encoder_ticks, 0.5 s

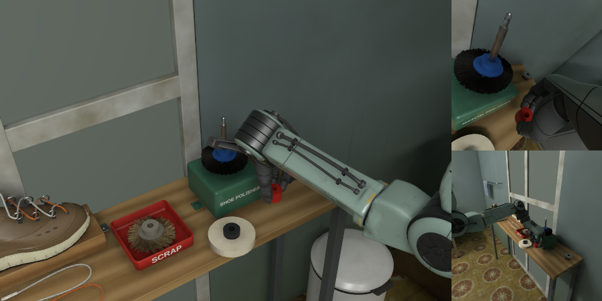R joints -11 -1 96 -36 -84 75, 521 -31 76, 0 0 -100, 45 -89 0, 27, tips 20 32 148, 31 78 150, 8 79 150, -13 49 72. Torso joints 787. Camera -111 525 827, 65 -45 -61, -58 -82 -2
1925,2038,3137,1644,1088,2896,27,20,32,148,31,78,150,8,79,150,-13,49,72,787

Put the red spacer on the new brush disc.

1904,2122,3266,1632,902,2793,12,21,48,145,30,70,148,8,71,147,-13,51,67,787
